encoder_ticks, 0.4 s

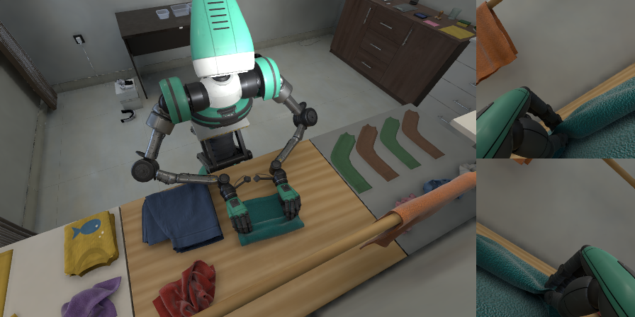R joints 45 44 -76 112 -39 -65 100, 552 -90 837, 71 6 -70, 70 -3 71, 0, tips 16 37 124, 22 52 126, 3 49 126, -13 47 122, -28 49 110. L joints 39 43 -66 109 -41 -52 96, 571 88 836, 71 -13 -70, -70 3 -72, 5, tips 17 -35 124, 21 -56 127, 8 -55 128, -13 -50 123, -28 -49 109. Torso joints 228. Base. Camera 831 -265 1738, -55 25 -80, 40 92 1
2561,2546,1183,3328,1599,1311,3181,0,16,37,124,22,52,126,3,49,126,-13,47,122,-28,49,110,2489,2535,1295,3291,1585,1454,3142,5,17,-35,124,21,-56,127,8,-55,128,-13,-50,123,-28,-49,109,228,0,0,2048

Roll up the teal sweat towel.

2587,2553,1184,3366,1716,1290,3121,46,15,15,124,21,75,126,4,77,124,-13,74,122,-28,75,110,2511,2566,1299,3339,1722,1436,3064,47,15,-14,124,21,-78,125,4,-78,124,-12,-78,122,-29,-75,109,227,0,0,2048
